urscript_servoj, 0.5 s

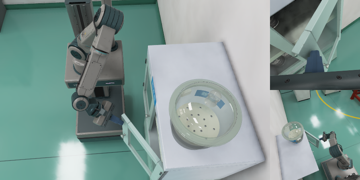R joints 121 -33 112 128 91 75 62, 488 184 1085, 24 72 -65, 86 -47 -21, 0. Torso joints 584. Camera 875 201 2068, -49 6 -87, 8 100 2
servoj([2.1048, -0.5685, 1.9550, 2.2351, 1.5871, 1.3122, 1.0827])
rq_move(255)
set_torso([0.584])

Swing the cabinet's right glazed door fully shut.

servoj([1.8552, -0.5155, 1.9932, 2.2713, 1.6867, 1.1704, 1.1385])
